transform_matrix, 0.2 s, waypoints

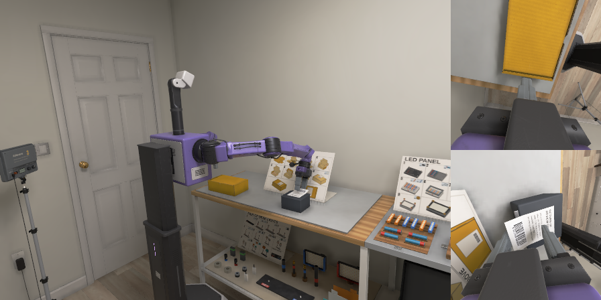R 531 -450 103, -37 -3 -93, -93 -7 37, 64. L 447 174 158, 1 -14 -99, -99 -10 0, 0. Base. Camera -786 -1271 655, 67 72 -20, 72 -69 -6
right matrix: 0.077 -0.925 -0.371 0.531 -0.997 -0.070 -0.031 -0.450 0.003 0.373 -0.928 0.103; gripper: 0.064
left matrix: 0.100 -0.995 0.012 0.447 -0.985 -0.101 -0.141 0.174 0.142 0.003 -0.990 0.158; gripper: 0.000
base: 0.000 0.000 0.000

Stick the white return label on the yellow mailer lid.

right matrix: 0.076 -0.924 -0.374 0.523 -0.997 -0.070 -0.029 -0.450 0.001 0.375 -0.927 0.118
left matrix: 0.100 -0.995 0.013 0.446 -0.985 -0.101 -0.141 0.174 0.142 0.001 -0.990 0.159
